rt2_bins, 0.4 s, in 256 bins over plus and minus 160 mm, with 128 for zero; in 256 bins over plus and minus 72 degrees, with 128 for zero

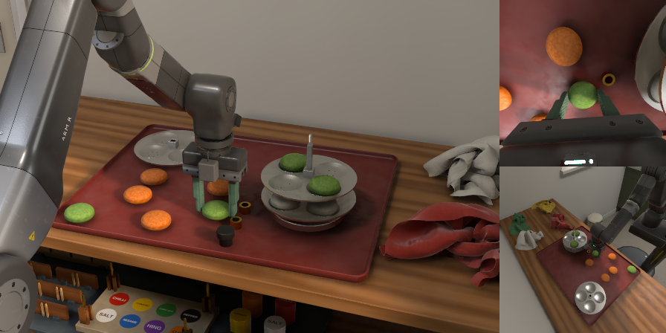R 200 551 26, 0 0 -100, 100 -9 0, 55. Base. Camera 502 -521 702, -19 86 -47, 98 21 -1

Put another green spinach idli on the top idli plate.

0 128 128 130 128 128 128 134 128 128 128
